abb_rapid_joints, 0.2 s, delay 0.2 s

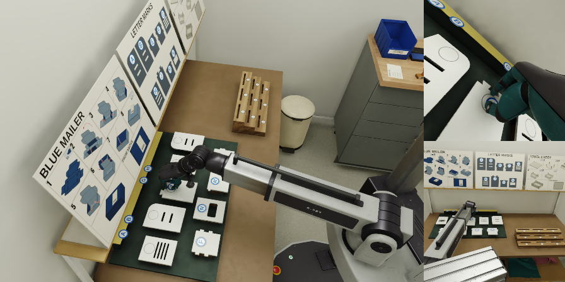R joints 33 90 134 11 -52 -18, 677 -365 51, 3 -2 -100, 94 -33 4, 1, tips 15 34 122, 16 63 122, 7 36 87, -9 31 78, -18 32 70. Torso joints 546. Base. Camera 676 371 1139, -14 -65 -75, -98 18 3
MoveAbsJ [33.5,90.1,134.3,10.7,-52.4,-17.9], vmax, fine, tool0;
g_MoveTo 0.5;
Set_thumb [15.0,33.8,121.7];
Set_index [15.7,62.7,122.3];
Set_middle [6.6,36.0,86.8];
Set_ring [-8.5,31.3,78.3];
Set_little [-18.1,32.2,70.2];
Set_torso [546.1];
Set_base [0.0,0.0,0.0];

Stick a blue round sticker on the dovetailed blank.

MoveAbsJ [33.5,90.7,133.8,10.6,-52.9,-17.5], vmax, fine, tool0;
g_MoveTo 4.6;
Set_thumb [17.0,29.6,123.7];
Set_index [15.5,62.6,122.4];
Set_middle [6.6,36.0,86.9];
Set_ring [-8.8,31.5,77.4];
Set_little [-17.9,32.2,70.5];
